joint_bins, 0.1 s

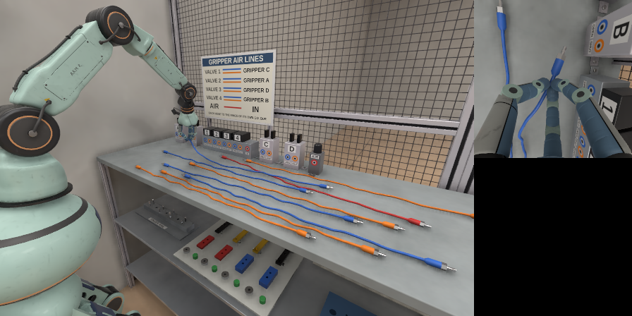R joints -4 33 90 25 37 10, 592 113 83, 23 28 -93, 90 -42 9, 1, tips 0 -14 148, 6 2 149, -4 1 148. Torso joints 286. Base. Camera -127 -748 366, 74 58 -34, 61 -79 -2

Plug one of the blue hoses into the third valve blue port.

129 123 135 124 120 145 38 128 130 126 126 126 125 130 127 125 128 128 128 128
